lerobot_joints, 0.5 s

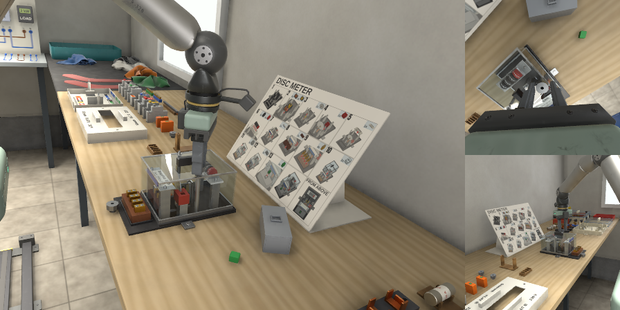R joints 22 28 -11 96 6 57 0, 504 -263 126, 0 0 -100, -57 -82 0, 31. Torso joints 469. Base. Camera 229 -834 414, 49 79 -38, 87 -49 10
{"j1.pos": 21.5, "j2.pos": 28.4, "j3.pos": -10.7, "j4.pos": 95.6, "j5.pos": 6.0, "j6.pos": 56.5, "j7.pos": 0.4, "grip.pos": 28, "t1.pos": 469.1, "forward.pos": 0.0, "left.pos": 0.0, "turn_left.pos": 0.0}

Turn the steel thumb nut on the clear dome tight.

{"j1.pos": 30.9, "j2.pos": 27.9, "j3.pos": 2.0, "j4.pos": 95.7, "j5.pos": -1.6, "j6.pos": 56.2, "j7.pos": -52.9, "grip.pos": 28, "t1.pos": 469.1, "forward.pos": 0.0, "left.pos": -0.1, "turn_left.pos": 0.0}
